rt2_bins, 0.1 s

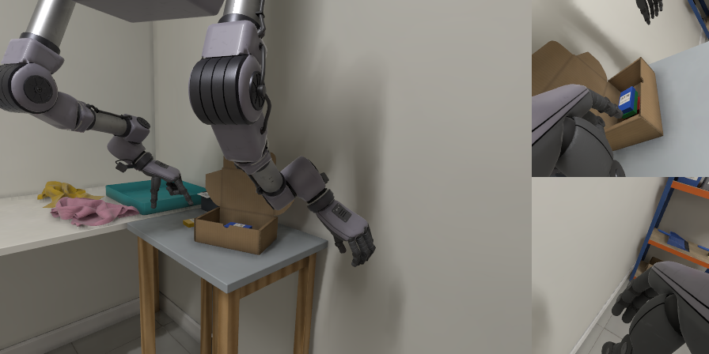R 206 -405 86, 34 -9 -94, -23 -97 1, 31, tips 15 24 124, 23 70 125, 5 70 125, -13 70 121, -33 71 109. L 241 147 116, 19 -11 -98, -40 90 -18, 72, tips 15 12 123, 26 -105 125, 5 -44 74, -11 -40 66, -27 -38 60. Base. Camera -534 -477 391, 91 37 -19, 39 -92 4

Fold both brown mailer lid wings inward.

0 128 128 128 128 128 128 172 128 128 128 128 128 128 128 128 128 128 128 128 128 128 128 128 128 128 128 128 128 65 128 128 128 128 128 128 128 128 128 128 128 128 128 128 128 129 133 129
